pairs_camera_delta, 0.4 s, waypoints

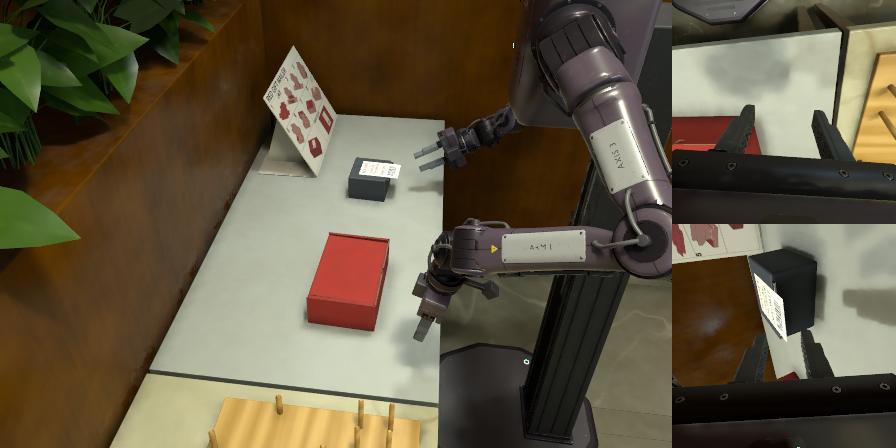R 249 -184 1769, -91 37 20, 42 78 47, 35. L 176 197 1205, -18 72 67, -34 60 -73, 60. Base. Camera 1027, -2 -80 -60

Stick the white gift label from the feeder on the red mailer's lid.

R: position x=-46 y=+17 z=+8 | L: position x=+0 y=+0 z=+0 | base forward=+0 left=+0 turn_left=+0.0
